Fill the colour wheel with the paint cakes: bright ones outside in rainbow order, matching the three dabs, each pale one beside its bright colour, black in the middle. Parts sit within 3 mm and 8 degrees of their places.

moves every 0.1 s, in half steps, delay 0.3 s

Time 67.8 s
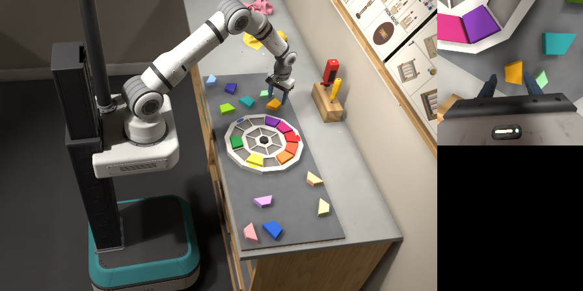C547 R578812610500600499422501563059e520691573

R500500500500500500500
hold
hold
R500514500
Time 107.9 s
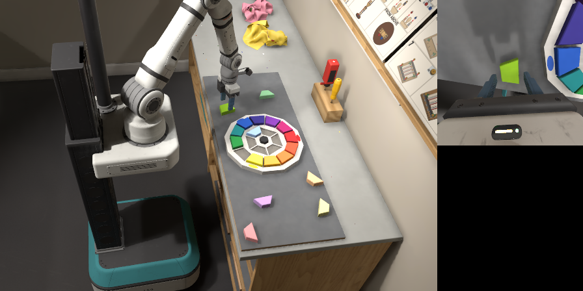C547 R524813601500600499546499411059e497670575

R500532503500502500500
R500522500500500500460
R498512499500500500460
R500506500500500500460
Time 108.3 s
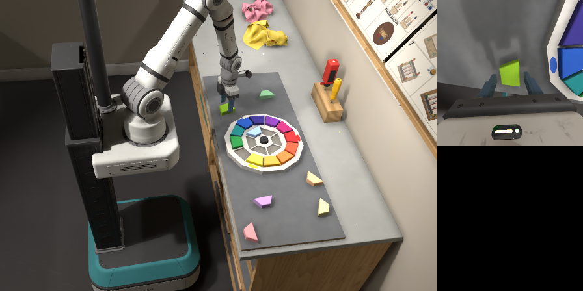C547 R525818601500600499545499411059e499673577

R500502500500500500460
R500500500500500500490
R500500500500500500490
R500500500500500500490
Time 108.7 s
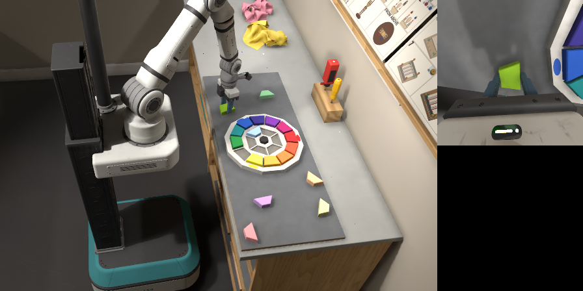C547 R525820601500600499545499411044e500674578

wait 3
R500482500
R500464497500502500500
R504448483501512498500
R509446460500524500500
R518456431500540500500
R525472408500552500500
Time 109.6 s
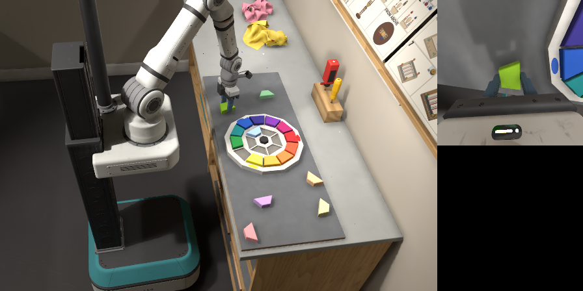C547 R525815601500600499544499410044e497670574

R528488392500562500500
R527494386498566499500
R529498382498568499500
R530498383498568499500
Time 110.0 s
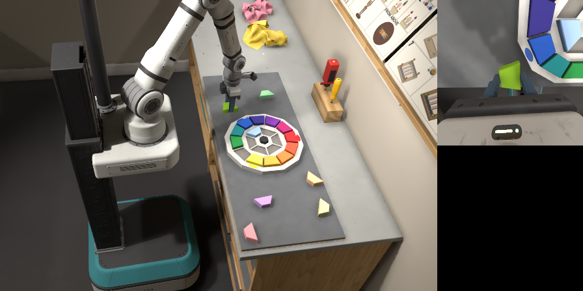C547 R528808589500600499521499402044e497664565

R530498383498570499500
R529498385498568499500
R528500389498564499500
R527502399498558499500
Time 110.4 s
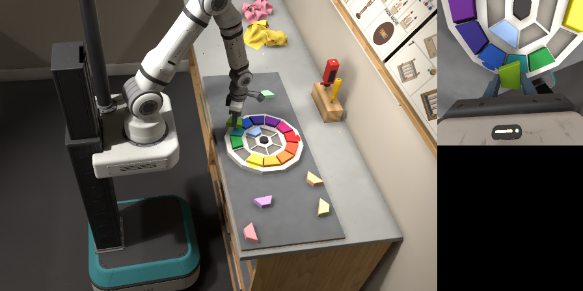C547 R534807562500600500468500405044e503662547

R521508421498546499500
R515510447498532499500
R509510471498518499500
R505508488
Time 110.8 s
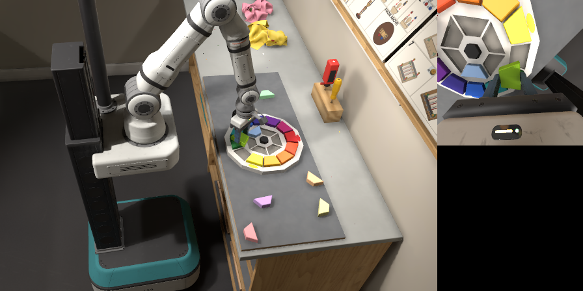C547 R539807543500600499435500424044e506661537

R501504496500502500500
hold
R500500500
hold
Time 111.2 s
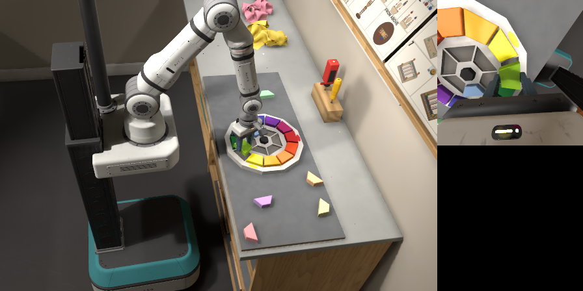C547 R541809535501600499424500435044e509663532

hold
R500512500
R498526499500498500500
R498532499
R498528499500498500510
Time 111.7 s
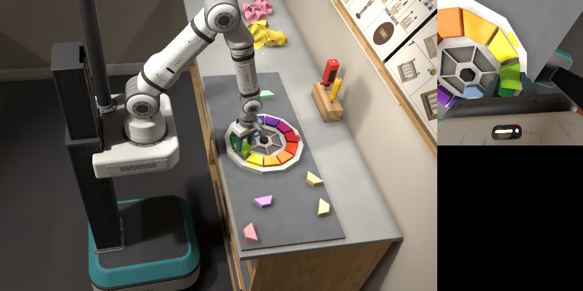C547 R541810535501600499423500436044e510664533

R500518500500500500506
R499512502
hold
R498502499
